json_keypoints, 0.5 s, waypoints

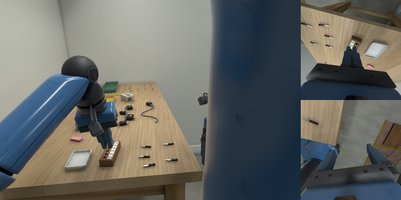R 479 -331 41, 11 -3 -99, 51 -86 8, 94. L 507 -16 79, 33 -8 -94, -8 99 -11, 6. Camera 29 -151 343, 96 1 -29, 0 -100 -5
{"right": {"points": [466.1, -328.4, 160.7, 449.8, -282.7, 37.1, 508.3, -380.2, 45.9]}, "left": {"points": [468.0, -6.4, 191.5, 506.5, -3.3, 77.1, 508.5, -29.5, 80.1]}}

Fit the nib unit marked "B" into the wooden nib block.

{"right": {"points": [466.0, -328.3, 160.8, 449.8, -282.7, 37.1, 508.3, -380.1, 46.0]}, "left": {"points": [449.0, 3.1, 163.3, 501.5, 13.7, 55.0, 500.1, -13.2, 55.1]}}
